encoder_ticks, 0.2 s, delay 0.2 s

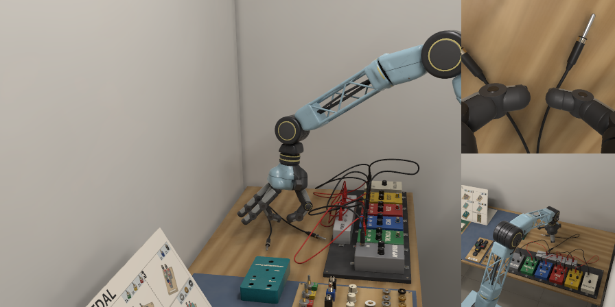R joints 10 32 8 91 2 52 -39, 792 -27 53, 9 10 -99, 83 55 13, 15, tips 0 -21 158, 30 122 160, 0 18 160, -30 123 158. Torso joints 319. Base. Camera 241 1500 722, 41 -87 -27, -91 -41 -5
2162,2410,2137,3087,2076,2643,1609,15,0,-21,158,30,122,160,0,18,160,-30,123,158,319,0,0,2048

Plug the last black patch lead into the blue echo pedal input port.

2244,2424,2190,3072,2058,2717,1371,5,0,-16,157,30,123,158,0,13,158,-30,123,158,320,0,0,2048
